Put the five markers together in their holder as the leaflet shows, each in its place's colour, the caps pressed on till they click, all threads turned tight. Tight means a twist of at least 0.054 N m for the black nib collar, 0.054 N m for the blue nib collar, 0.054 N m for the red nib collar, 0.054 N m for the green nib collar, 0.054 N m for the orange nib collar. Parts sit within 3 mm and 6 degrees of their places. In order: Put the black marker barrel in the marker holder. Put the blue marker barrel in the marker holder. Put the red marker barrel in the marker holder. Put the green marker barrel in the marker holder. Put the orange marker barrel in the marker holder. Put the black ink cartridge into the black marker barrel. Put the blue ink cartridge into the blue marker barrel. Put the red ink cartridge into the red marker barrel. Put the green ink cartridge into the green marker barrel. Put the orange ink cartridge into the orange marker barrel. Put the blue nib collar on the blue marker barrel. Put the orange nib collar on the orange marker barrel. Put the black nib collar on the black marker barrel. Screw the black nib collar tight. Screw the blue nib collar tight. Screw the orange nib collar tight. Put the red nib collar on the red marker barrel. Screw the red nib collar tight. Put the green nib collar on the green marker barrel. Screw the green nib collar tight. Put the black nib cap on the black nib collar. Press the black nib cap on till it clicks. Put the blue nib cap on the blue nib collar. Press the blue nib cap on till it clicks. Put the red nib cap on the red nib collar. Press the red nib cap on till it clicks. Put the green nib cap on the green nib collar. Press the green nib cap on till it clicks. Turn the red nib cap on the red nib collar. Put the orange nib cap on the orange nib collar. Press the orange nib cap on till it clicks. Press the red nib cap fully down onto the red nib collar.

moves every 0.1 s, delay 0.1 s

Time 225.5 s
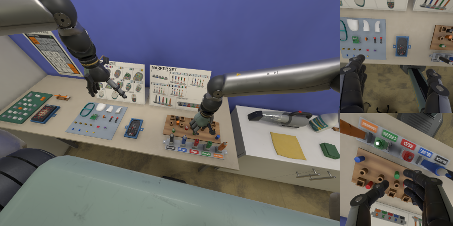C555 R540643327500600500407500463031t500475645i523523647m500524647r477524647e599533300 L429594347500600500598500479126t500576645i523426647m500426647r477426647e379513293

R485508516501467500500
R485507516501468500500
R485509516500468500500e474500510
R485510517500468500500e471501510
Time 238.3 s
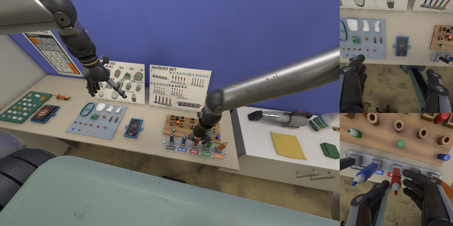C555 R537646312500600499597500525028t500476645i523522646m500522647r477522647e592523300 L429594347500600500598500479126t500576645i523426647m500426647r477426647e379513293

R501500499500451500500
R501499499500469500500
R501499499500489500500
hold
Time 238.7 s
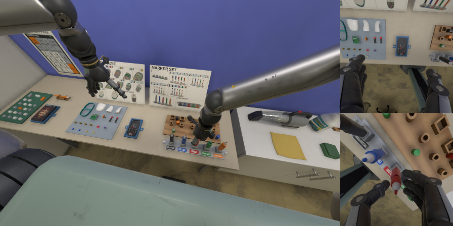C555 R538646311500600499568500573028t500476645i523522646m500522647r477522647e592523301 L429594347500600500598500479126t500576645i523426647m500426647r477426647e379513293

Rt500501500i500499500m500498500r500498500
Rt500505500i500496500m500495500r500495500
Rm500495500r500495500
Rt500505500i500496500m500495500r500495500
Rt500505500i500496500m500495500r500495500
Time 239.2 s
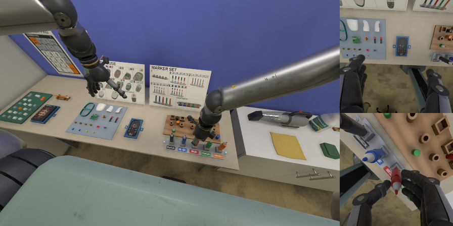C555 R538646312500600499568501573021t500480645i523519646m500518647r477518647e592523301 L429594347500600500598500479126t500576645i523426647m500426647r477426647e379513293

Rt500499500i500496500m500499500r500495500
Rt500499500i500496500m500500499r500495500
Ri500496500r500495500
Ri500496501r500495500
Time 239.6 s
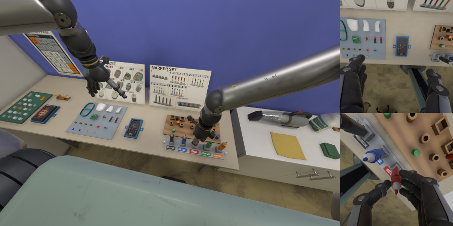C555 R538646312500600499568500573021t500480645i523514646m500518647r477512647e592523301 L429594347500600500598500479126t500576645i523426647m500426647r477426647e379513293

Ri500496500r500495500
Ri500495500r500495500
Ri500494500r500496500
Ri500495500
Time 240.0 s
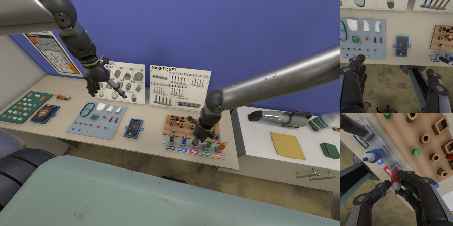C555 R538646312500600499568501573021t500479645i523509647m500518646r477506647e592523301 L429594347500600500598500479126t500576645i523426647m500426647r477426647e379513293

Rt500503499i500499499r500499499
Rt500508497i500498498m500497499r500497498
Rt500513495i500497497m500494498r500495497
R500500499500503500500i500496498m500493498r500495498
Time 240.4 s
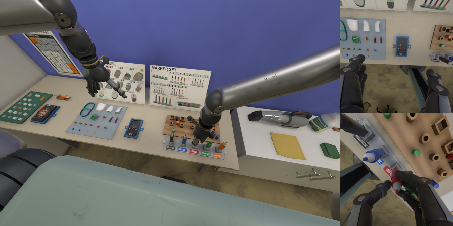C555 R538646312500600499568501573018t500483644i523505645m500519646r477502645e592523301 L429594347500600500598500479126t500576645i523426647m500426647r477426647e379513293

R500500499500521500500m500491498
R501499499500542500500t500508497m500490497
R502499499501551500500m500489497r500499500
R501500499501553500500r500499500
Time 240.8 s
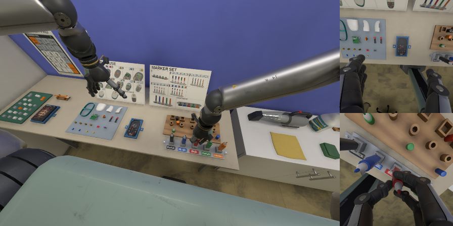C555 R538646312500600499592500540018t500485643i523502644m500520647r477499644e593525301 L429594347500600500598500479126t500576645i523426647m500426647r477426647e380513293

R501500499500553500500
R501500498500554500500e506510500
R501500498500553500500
R501500498500552500500
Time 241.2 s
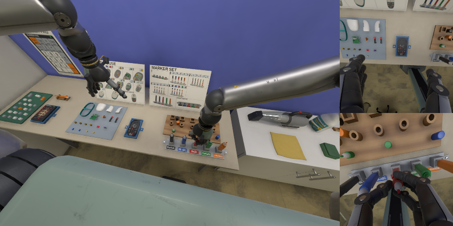C555 R537647312500600499593500462017t500485644i523502644m500520647r477498644e597530300 L429594347500600500598500479126t500576645i523426647m500426647r477426647e379513293

R501500499500552500500
R501500499500554500500e503509500
R501499499501553500500
R501500498501553499500t500508498i500499500m500488496
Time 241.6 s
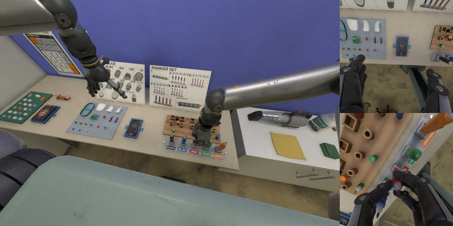C555 R537647312499600500530500405017t500485644i523502644m500520647r477498644e600535300 L429595347500600500598500479126t500576645i523426647m500426647r477426647e379513293

R501500498500553500500
R501499499500552500500
R501500499500553500500e504508499
R501500499500554500500
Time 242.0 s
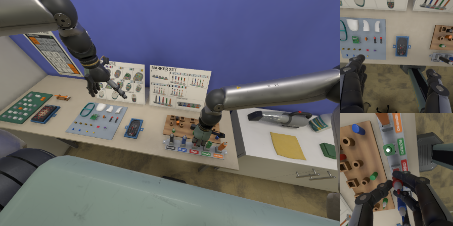C555 R538647312499600499453499412017t500485644i523501644m500520647r477498644e602540300 L429594347500600500598500479126t500576645i523426647m500426647r477426647e379513293

R501500498500552500500
R501500498500554499500e502509500
R501500499500553499500
R501500499500553500500
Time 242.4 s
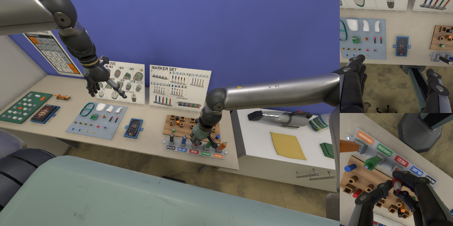C555 R538646312500600499407499463017t500485644i523501644m500520647r477498644e603542299 L429594347500600500598500479126t500576645i523426647m500426647r477426647e379513293

R501500499501552500500t500509497i500499500m500487496r500499500e503504499
R501500498501553499500e496495502
R500500498500553499500e497496502
R500500499500553500500
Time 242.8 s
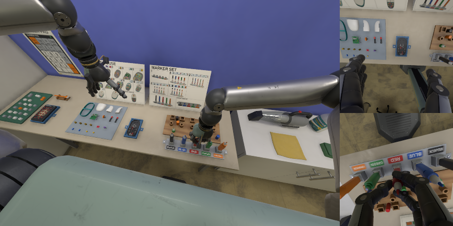C555 R538647311500600500408500539017t500485645i523501644m500520647r477498644e603544299 L429594347500600500598500479126t500576645i523426647m500426647r477426647e379513293

R501500499500553500500
R501500498500549500500t500507498m500490497r500499500e503507499
R501500499501532500500t500502499m500496499
Rt500499500m500501500r500501500
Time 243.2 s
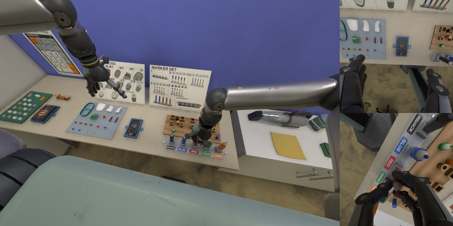C555 R538647311499600499458500591017t500484645i523500644m500520647r477497644e604546299 L429594347500600500598500479126t500576645i523426647m500426647r477426647e379513293

Ri500501500
Rt500499500i500502500m500501500r500502500
Rm500501500r500502500
Rt500497500i500504500m500503500r500504500
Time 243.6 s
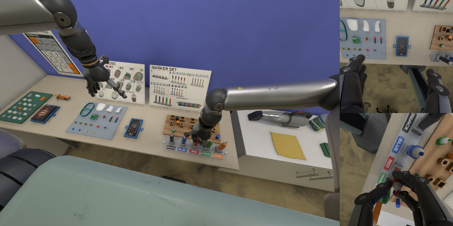C555 R538647312500600500461500592021t500483645i523502644m500522647r477499644e605546299 L429594347500600500598500479126t500576645i523426647m500426647r477426647e379513293

Rt500493499i500511501m500506499r500511501
Rt500491500i500516502m500507500r500515502
Rt500494500i500516502m500504500r500519502
Rt500498500i500511502m500501500r500514502
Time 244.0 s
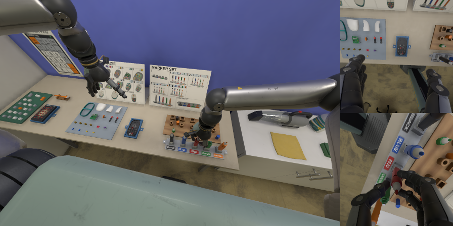C555 R538647312500600500461500592033t500476645i523513645m500527647r477510645e604546299 L429594347500600500598500479126t500576645i523426647m500426647r477426647e379513293

Rt500501500m500498500
hold
Rm500497500r500502500
Ri500501500m500497500
Rm500497500
Rm500497500
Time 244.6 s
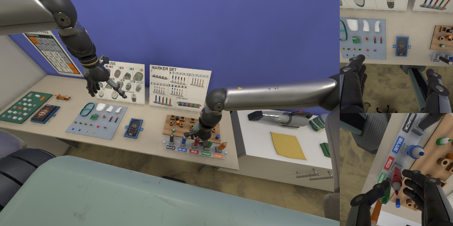C555 R538647312500600500461500592030t500476645i523521647m500524647r477522646e604546299 L429594347500600500598500479126t500576645i523426647m500426647r477426647e379513293

R501499498500497500500
R501499498500478500500
R501499499500458500500
R500499499500450500500e496491502
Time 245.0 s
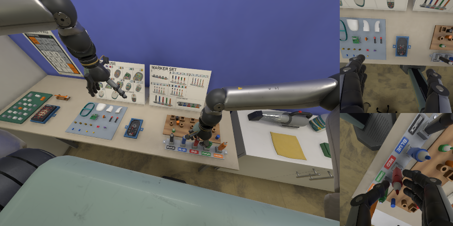C555 R538647311500600500442500581028t500476645i523522647m500522647r477522646e604546299 L429594347500600500598500479126t500576645i523426647m500426647r477426647e379513293

R500499499500447500500
R501499499500447500500
R501500499500447500500e497492501
R501500499500447500500
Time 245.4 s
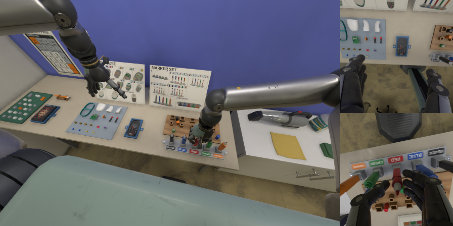C555 R538647312500600500400500507028t500476645i523522647m500522647r477522646e603542299 L429594347500600500598500479126t500576645i523426647m500426647r477426647e379513293

R500499499499447500500e495490502
R500499499499447500500
R500499499500447500500e496490501
R501499499500446501500
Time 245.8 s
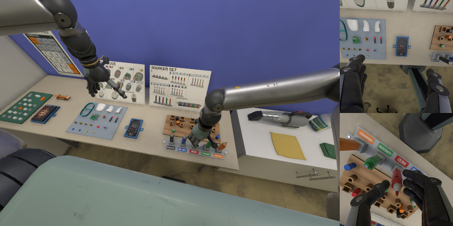C555 R538647311500600499419500442028t500476645i523522647m500522647r477522646e601539300 L429594347500600500598500479126t500576645i523426647m500426647r477426647e379513293

R501499499500447501500e496490500
R501499499500448500500
R500500499500447500500
R500500499500447500500e495489501
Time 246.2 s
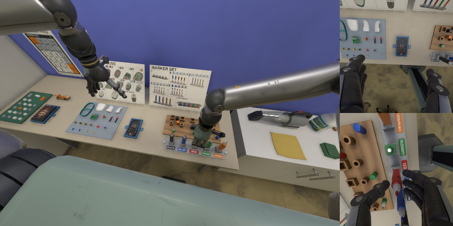C555 R538647312500600500485500401028t500476645i523522647m500522647r477522646e599534300 L429594347500600500598500479126t500576645i523426647m500426647r477426647e379513293

R500499499500448500500
R500499498500447500500
R501499499500447500500
R501499499500448501500e493489500
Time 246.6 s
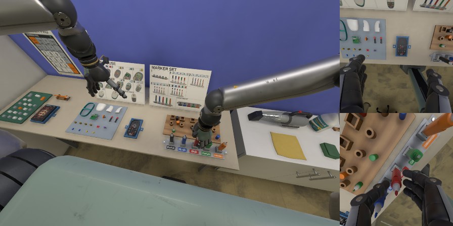C555 R538647311500600500559500420028t500476645i523522647m500522647r477522646e597530301 L429594347500600500598500479126t500576645i523426647m500426647r477426647e379513293

R501499499500447501500
R501499498500447500500
R500500499500446500500
R500500499500447500500e500501501
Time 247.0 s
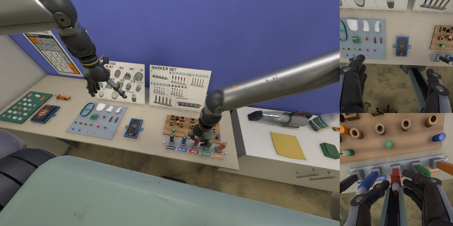C555 R538647311500600500599500486028t500476645i523522647m500522647r477522646e594526301 L429594347500600500598500479126t500576645i523426647m500426647r477426647e379513293

R501499499500447500500
R501499498500447500500
R501499498500450500500
R501499499500469500500
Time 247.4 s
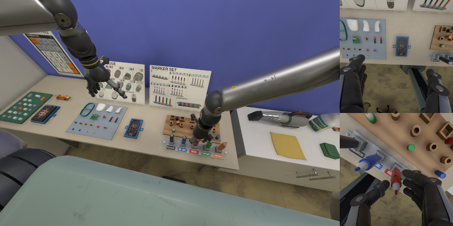C555 R537647311500600500580500560028t500476645i523522647m500522647r477522646e592524301 L429595347500600500598500479126t500576645i523426647m500426647r477426647e379513293

R500499499500488500500
hold
R501500499t500501500i500498500m500498500r500499500
Rt500505500i500495500m500495500r500495500
hold
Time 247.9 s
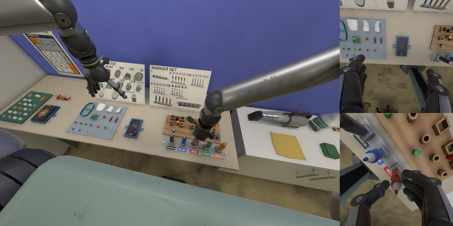C555 R538647311500600500567500574027t500476645i523522646m500522647r477522646e591523301 L429595347500600500598500479126t500576645i523426647m500426647r477426647e379513293

Rt500505500i500495500m500495500r500495500
Rt500505500i500495500m500495500r500495500
Rt500499500i500495500m500500499r500495500
Ri500495500m500500499r500495500
